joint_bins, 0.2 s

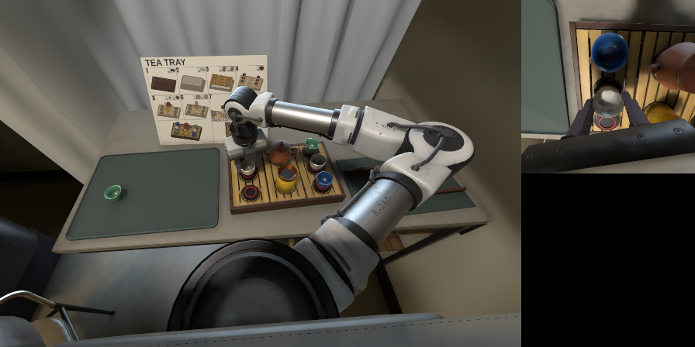R joints 60 96 -92 124 -87 85 -135, 641 10 89, 1 0 -100, 31 -95 1, 48. Torso joints 625. Base. Camera 242 -5 606, 58 -4 -82, -6 -100 0

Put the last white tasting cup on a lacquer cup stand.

128 127 125 128 125 126 128 99 128 128 128 128
